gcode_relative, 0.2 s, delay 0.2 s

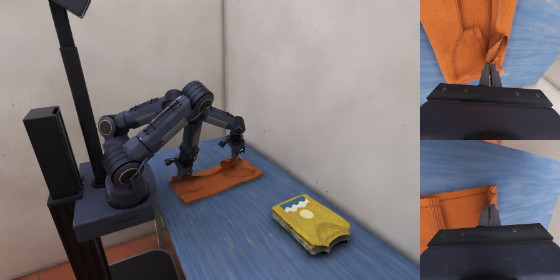R 314 58 49, -16 45 -88, -9 88 46, 3. L 620 40 102, 12 36 -93, -9 93 35, 2. Base. Camera 61 -980 731, 35 84 -42, 92 -40 -4

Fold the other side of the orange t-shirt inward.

T1 G91 G1 X1.5 Y-5.3 Z-5.2 A2.6 B1.0 C0.2 S5.9
T2 G91 G1 X1.0 Y-13.4 Z-16.0 A2.1 B-0.7 C0.1 S0.0
